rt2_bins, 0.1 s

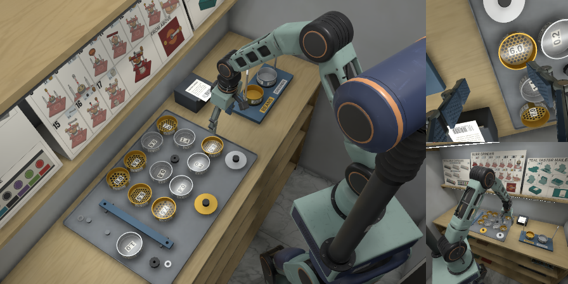R 517 208 134, 10 7 -99, -56 83 0, 91. Base. Camera -323 571 1252, 55 -22 -81, -37 -93 0

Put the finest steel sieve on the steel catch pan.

0 124 134 126 128 127 144 88 128 128 128
